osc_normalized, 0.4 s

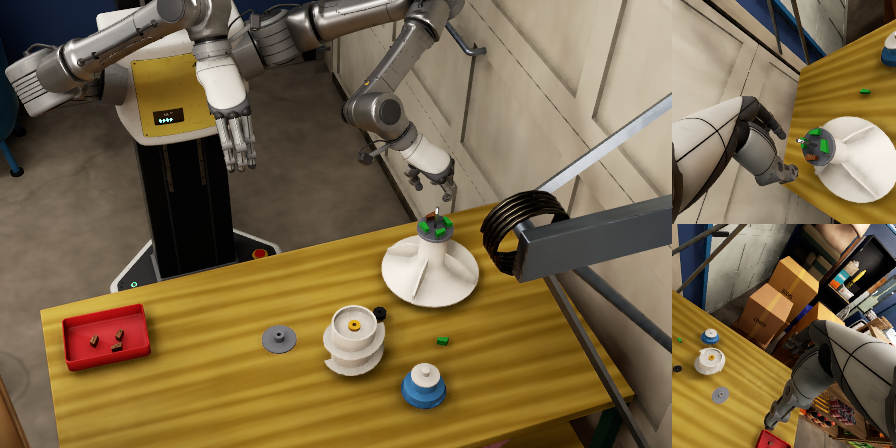R 614 11 528, 0 0 -100, 100 0 0, 104, tips 9 -10 133, 25 112 135, 7 113 135, -11 113 131. L 564 425 242, -20 23 -95, -74 -67 -1, 29, tips 13 -19 134, 16 -82 136, 7 -47 80, -11 -44 71. Base. Camera 1824 -237 1544, -67 24 -70, 33 95 1

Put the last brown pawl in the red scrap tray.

[0.002, -0.001, -0.001, 0.000, 0.000, 0.000, -1.00, 0.000, 0.000, 0.000, 0.000, 0.000, 0.000, 0.000, 0.000, 0.000, 0.000, 0.000, 0.000, -0.021, 0.023, -0.144, -0.096, -0.116, 0.420, 0.43, 0.000, 0.000, 0.000, 0.000, 0.000, 0.000, 0.000, 0.000, 0.000, 0.000, 0.000, 0.000, 0.000, 0.000, 0.000]
